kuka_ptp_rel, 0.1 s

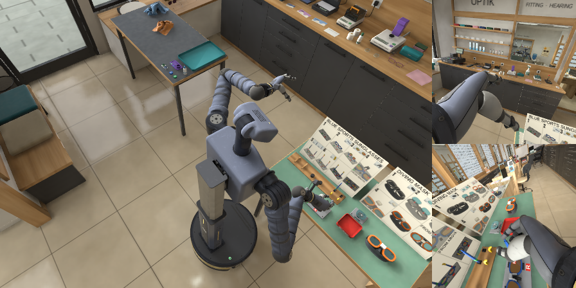R joints -14 34 -19 130 145 86 -37, 444 -340 990, 83 -1 -56, -2 -100 -1, 9, tips 15 30 125, 15 63 125, 6 44 74, -10 40 66, -21 39 60. L joints 94 49 -53 141 44 -105 120, 476 151 1403, 69 -45 -57, -70 -62 -36, 96, tips 15 12 123, 21 -106 124, 4 -106 125, -13 -107 122, -28 -104 102. Torso joints 812. Base. Camera -400 -448 2372, 32 46 -83, 83 -56 1

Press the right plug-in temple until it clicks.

R: PTP_REL {A1 -0.13, A2 -0.04, A3 -0.04, A4 -0.40, A5 -0.14, A6 -0.38, A7 0.31}
R: GRIP(12.1)
L: PTP_REL {A1 0.00, A2 -0.08, A3 -0.07, A4 -0.08, A5 -0.08, A6 0.01, A7 -0.02}
